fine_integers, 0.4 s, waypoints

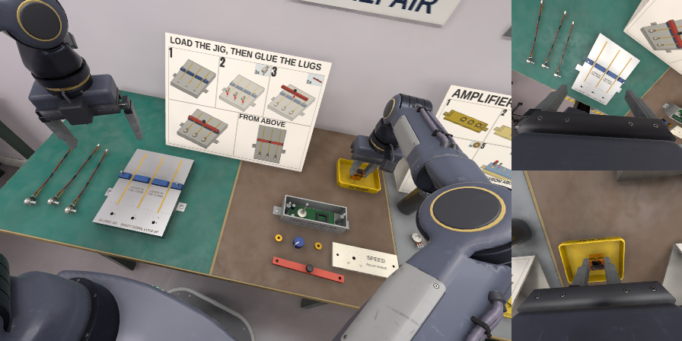R 659 -278 39, 0 0 -100, -22 97 0, 27. L 361 260 203, 0 0 -100, 62 -78 0, 110. Base. Camera 178 -111 575, 54 16 -83, 40 -91 8
65919,-27843,3876,3532,-31202,11,2667,36081,25982,20339,29653,10323,48,11000,0,0,0

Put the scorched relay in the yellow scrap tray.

65951,-27892,3887,3534,-31199,16,3767,36101,25986,20329,29650,10322,42,11000,-2,5,1
